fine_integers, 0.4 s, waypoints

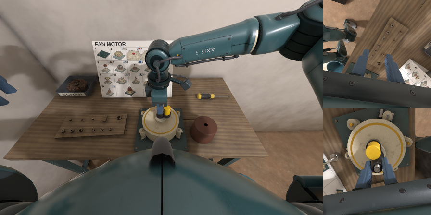R 393 8 146, -1 0 -100, -100 -1 1, 22. L 310 390 299, 0 0 -100, 94 34 0, 35. Base. Head 0 50. Camera 106 0 493, 64 0 -77, 0 -100 0
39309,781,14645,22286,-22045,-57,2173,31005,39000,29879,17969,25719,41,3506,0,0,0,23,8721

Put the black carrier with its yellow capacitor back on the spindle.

39300,692,13182,22288,-22040,-35,0,30998,38973,29896,17970,25720,42,3506,3,-20,-2,23,8721
